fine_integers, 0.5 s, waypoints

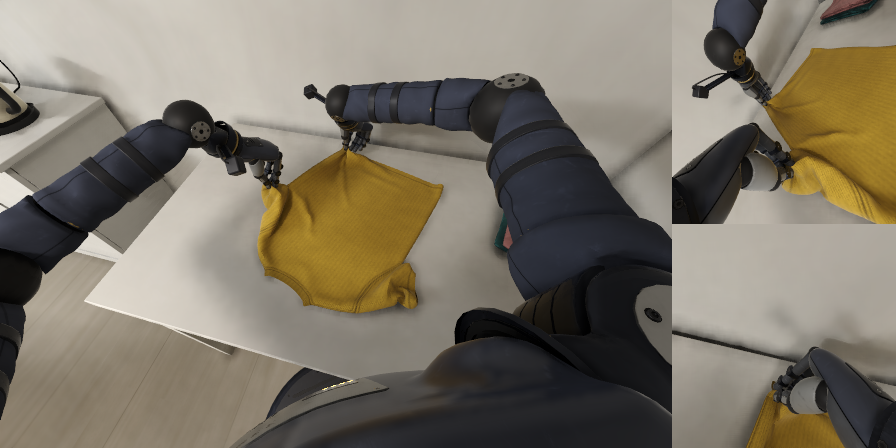R 701 -299 49, 12 8 -99, 55 -83 0, 0, tips 16 41 125, 22 54 127, 2 48 124, -12 47 122, -28 49 109. L 577 -42 100, 5 2 -100, -33 95 1, 0, tips 14 -41 125, 22 -52 126, 5 -52 126, -12 -47 121, -27 -48 110. Base. Head -22 54. Camera 118 -27 534, 54 -22 -81, -37 -93 0
70143,-29949,4863,-29576,-8924,-2126,0,1555,4106,12526,2203,5386,12671,210,4796,12447,-1223,4702,12172,-2759,4892,10933,57729,-4241,9950,-5100,30422,238,0,1433,-4123,12488,2221,-5200,12618,498,-5213,12586,-1217,-4680,12119,-2711,-4849,10960,0,0,0,-3807,9504

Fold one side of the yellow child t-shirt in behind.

68112,-31324,5684,-28732,-8648,-4814,0,2153,8449,10008,1811,2584,11293,526,3862,11892,-1225,4715,12177,-2791,4849,10929,53009,-7502,11935,-7629,28381,1020,0,2092,-8366,9961,1818,-2683,11316,506,-3858,11887,-1214,-4752,12203,-2704,-4845,10960,-1,0,4,-3783,9500
